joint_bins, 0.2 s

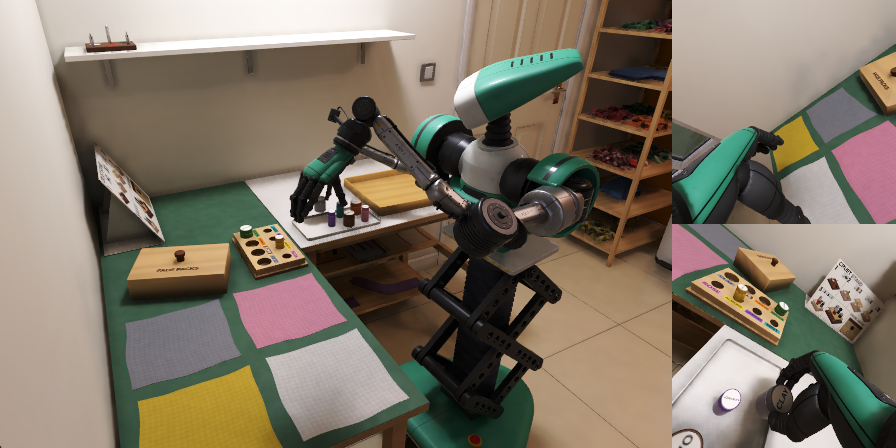R joints -33 31 68 117 67 -78 -19, 256 -584 95, 0 -1 -100, 98 -20 0, 35, tips 15 21 124, 24 70 125, 6 71 125, -10 41 57, -22 41 52. L joints 97 10 -54 81 48 -107 52, 565 -4 376, 0 1 -100, -100 0 0, 96, tips 15 12 123, 21 -106 124, 4 -106 125, -13 -107 122, -28 -104 102. Torso joints 244. Base. Camera 992 795 815, -45 -76 -47, -86 50 0

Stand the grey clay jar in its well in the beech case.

130 140 135 133 132 116 141 53 128 128 128 128 128 128 128 128 128 128 128 128 128 129 127 128 128 128 128 128 128 128 255 128 128 128 128 128 128 128 128 128 128 128 128 128 128 128 128 128 128 128
